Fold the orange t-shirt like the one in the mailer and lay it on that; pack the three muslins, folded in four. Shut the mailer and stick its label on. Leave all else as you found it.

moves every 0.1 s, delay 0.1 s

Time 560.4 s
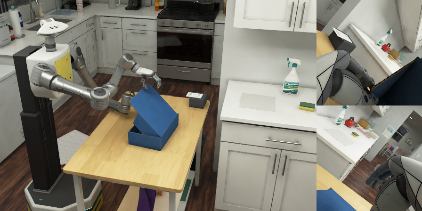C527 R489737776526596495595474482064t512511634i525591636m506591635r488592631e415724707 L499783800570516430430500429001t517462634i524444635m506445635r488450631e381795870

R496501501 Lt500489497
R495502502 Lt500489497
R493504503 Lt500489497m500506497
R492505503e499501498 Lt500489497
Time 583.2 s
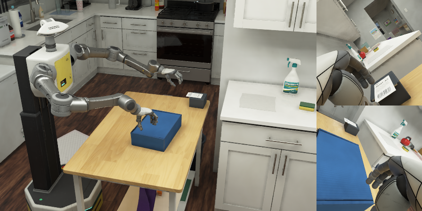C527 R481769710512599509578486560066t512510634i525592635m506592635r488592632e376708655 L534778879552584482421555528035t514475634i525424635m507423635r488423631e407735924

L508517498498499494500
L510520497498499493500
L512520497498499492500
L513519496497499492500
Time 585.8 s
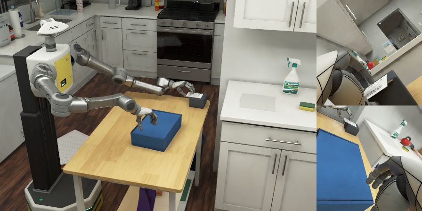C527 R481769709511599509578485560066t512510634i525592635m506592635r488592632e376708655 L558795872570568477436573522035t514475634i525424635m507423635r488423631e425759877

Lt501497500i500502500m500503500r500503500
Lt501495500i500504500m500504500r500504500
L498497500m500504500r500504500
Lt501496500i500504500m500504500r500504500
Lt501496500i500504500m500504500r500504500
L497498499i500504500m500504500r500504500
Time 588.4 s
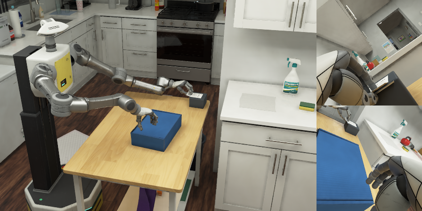C527 R481769709512599509578485560066t512510634i525592635m506592635r488592632e376708655 L558794872570568477435573522004t517460634i524440635m507440634r488442631e424760878

Lt500494498
Lt500494498
Lt500494498
Lt500494498
Lt500494498
Lt500494498
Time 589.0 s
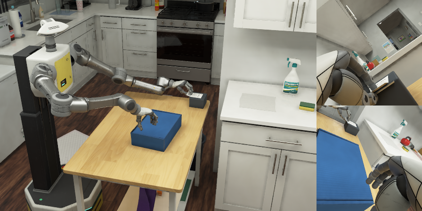C527 R481769709512599509578485560066t512510634i525592635m506592635r488592632e376708655 L558794872570568477435573522003t517460634i524440635m507440634r488442631e424760878

Lt500494498
L498497499t500494498
L498495499t500494498
L499494499t500495498i500502499
L500492499t500495499
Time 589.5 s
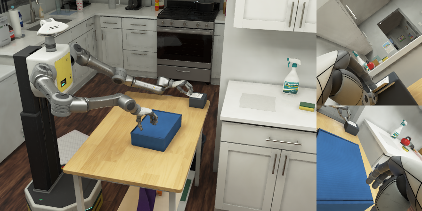C527 R481769710512599509578485560066t512510634i525592635m506592635r488592632e376708655 L558793872570568477435573522002t517459633i524441635m507440634r488443631e424760878

L500490499t500495499
L500490499t500495499
L500491499t500494498
L500491498t500495498i500501500m500501500
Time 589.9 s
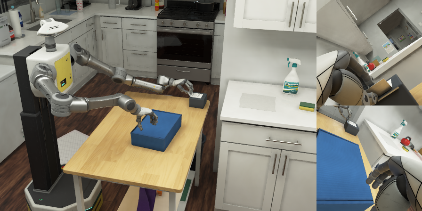C527 R481769710511599509578486560066t512510634i525592635m506592635r488592632e376708655 L558790872570568477435573522000t517457633i524442634m507440634r488443631e424759880

L498492498t500495498r500501500
L498493499t500496499i499503499
L498495499t500496499
Lt500497499r500501500
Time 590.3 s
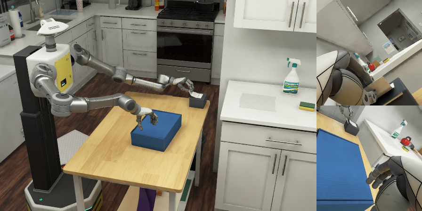C527 R481769710512599509578486560066t512510634i525592635m506592635r488592632e376708655 L559787872570568477435573522000t518456633i524441635m507440634r488443631e424759881

L498498499t500497499
Lt500497499
Lt500497499r500501500
Lt500497499
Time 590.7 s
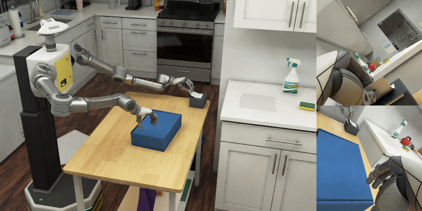C527 R481769710511599509578486560066t512510634i525592635m506592635r488592632e376708655 L559787872570568477436573522000t518456633i524442634m507440634r488444631e424759881

Lt499497499
L498497499t499497499
L499495499t499497499
L501493499t499497499
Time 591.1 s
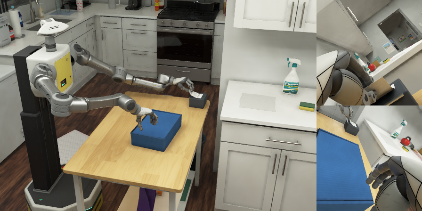C527 R481769710511599509578486560066t512510634i525592635m506592635r488592632e376708655 L559787872570568477435573522000t518456633i524442634m507441634r488445631e424759881

L502490498t499497499
L502489498t499497499
L502487498t499497499
L502487499t499497499
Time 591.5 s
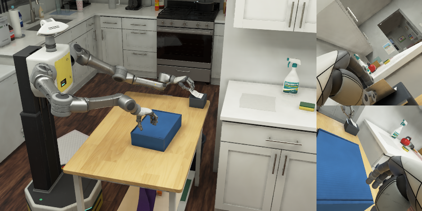C527 R481769709511599509578485560066t512510634i525592635m506592635r488592632e376708655 L560784871570568477435573522000t518456633i524442634m507440634r488445631e425757882

L501487499t499497499
L501487499t499497499
L501487499t499497499m500501500
L500487499t499497499
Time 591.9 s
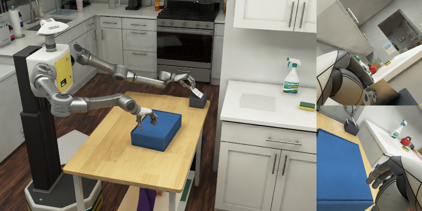C527 R481769709511599509578485560066t512510634i525592635m506592635r488592632e376708655 L562779871570568477435573522000t518456633i524442634m507440634r488445631e426754883

L500488499t499497499
L499489499t499497499e505495495
L499491500t499497499
L499494500t499497499
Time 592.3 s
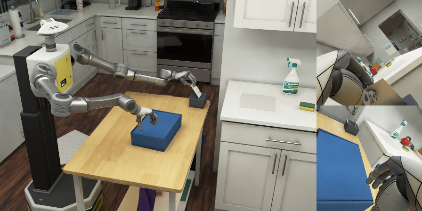C527 R481769709512599509578485560066t512510634i525592635m506592635r488592632e376708655 L563774870570568477435573522000t518456633i524442634m507441635r488445631e427753884

Lt499497499
Lt498497499
Lt498497499
Lt498497499
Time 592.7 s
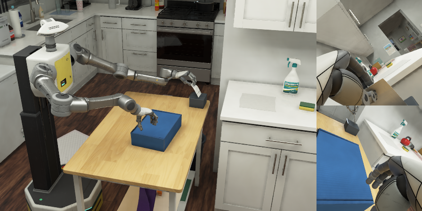C527 R481769709511599509578486560066t512510634i525592635m506592635r488592632e376708655 L563774870570568477435573522000t518456633i524442634m507441635r488445631e427753884

L496495497t498497499
L494489494t498497499
L492483490t498497499m499501499
L490478485t498497499
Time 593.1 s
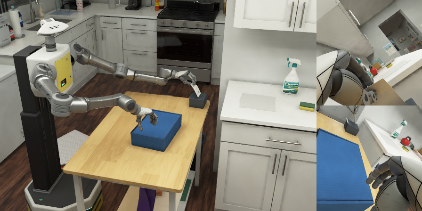C527 R481769709511599509578486560066t512510634i525592635m506592635r488592632e376708655 L562771869570568477435573522000t518456633i524442634m507441635r488445631e425753888

L487478480t498497499
L484483477t498497499m500501500
L482489475t498497499
L481491473t498497499
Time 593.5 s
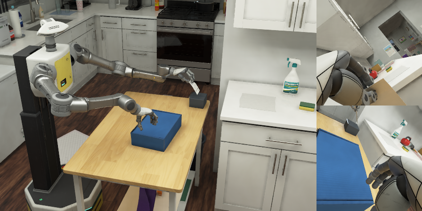C527 R481769709511599509578485560066t512510634i525592635m506592635r488592632e376708655 L557764860570568478435573521000t518456633i524442634m506441634r488445631e421751897

L480492472t498497499
L478493472t498497499
L477494471t498497499
L476494470t497498499
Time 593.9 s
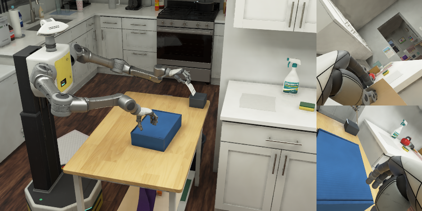C527 R481769709511599509578485560066t512510634i525592635m506592635r488592632e376708655 L548761848570568478436573521000t518456633i524442634m506441634r488445631e419748904

L475495470t497498499e501490507
L475496470t497497499e502491505
L475496469t497497499e503494501
L476496469t497497499e504496498
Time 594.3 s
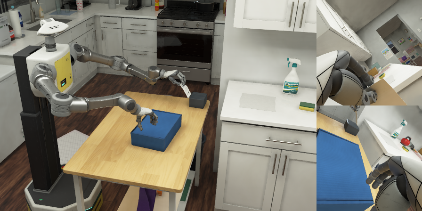C527 R481769709511599509578486560066t512510634i525592635m506592635r488592632e376708655 L538760835570568477436573521000t518456633i524442634m506441634r488445631e418744907

L476496468t497497499
L476498468t497497499
L477498468t497497499
L479498468t497497499e507503488
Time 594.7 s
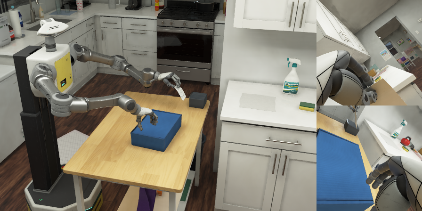C527 R481769709511599509578486560066t512510634i525592635m506592635r488592632e376708655 L527759820570568477436573521000t518456633i524442634m506441634r488445631e420745905

L480498468t497497499e508503486
L481499468t497497499e508505484
L481500468t497497499e508507482
L481500467500501500500t497497499e508508480
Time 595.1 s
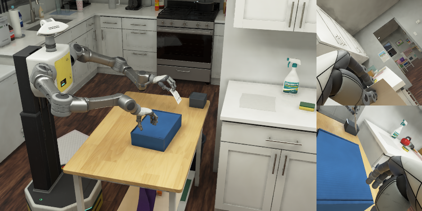C527 R481769709511599509578486560066t512510634i525592635m506592635r488592632e376708655 L521759808570568477436573521000t518456633i524442634m506441634r488445631e423747899

R499499501 L481500466t497497499e508508478
L482499466t497497499
L482500466t497497499m500501499
L482501466500501500500t497497499
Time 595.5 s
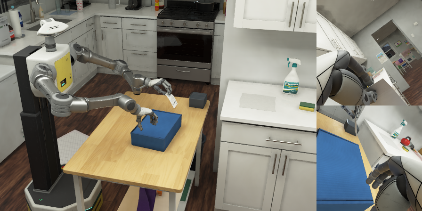C527 R481769709511599509578485560066t512510634i525592635m506592635r488592632e376708655 L513759794570568477436573522000t518456633i524442634m506441634r488445631e425751890

L482502466t497497499e507508474
L483502466t497497499e507506473
L484502467t497497499e505507472
L484502468t497497499e504508472
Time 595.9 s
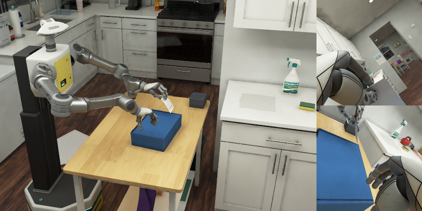C527 R481769709512599509578485560066t512510634i525592635m506592635r488592632e376708655 L506760779569568476436573522000t518456633i524442634m506441634r488445631e428754879

L484503469500501500500t497497499
L485504470t497497499
L486505472t497497499
L488507475t497497499e500506475
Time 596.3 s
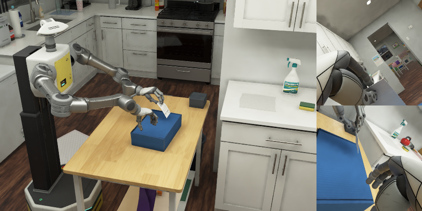C527 R481769709512599509578485560066t512510634i525592635m506592635r488592632e376708655 L500762765569568476436573523000t518456633i524442634m506441634r488445631e428758868

L490509479t497497499e500504480
L493511485t497497499
L495509491t497497499
Lt497497499
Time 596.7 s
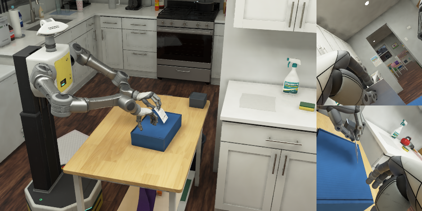C527 R481769709512599509578485560066t512510634i525592635m506592635r488592632e376708655 L497766757569568476436573523000t518456633i524442634m506441634r488445631e428760861

Lt497497499
Lt497497499
Lt497497499
Lt497497499
